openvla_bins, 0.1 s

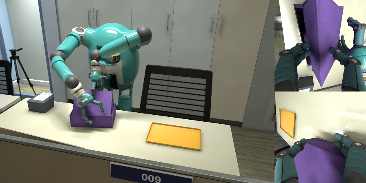R -224 142 1339, 56 82 13, -83 55 11, 74, tips 0 -46 146, 12 45 147, -12 45 147. L -248 24 1428, -5 99 16, -10 15 -98, 47, tips 0 33 145, 12 -33 146, -12 -31 146. Base. Camera 762, 2 -91 -41

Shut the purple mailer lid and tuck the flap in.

128 128 128 128 128 128 151 128 128 128 128 128 128 128 128 128 128 129 130 124 128 128 88 128 128 128 128 128 128 128 128 128 128 128 128
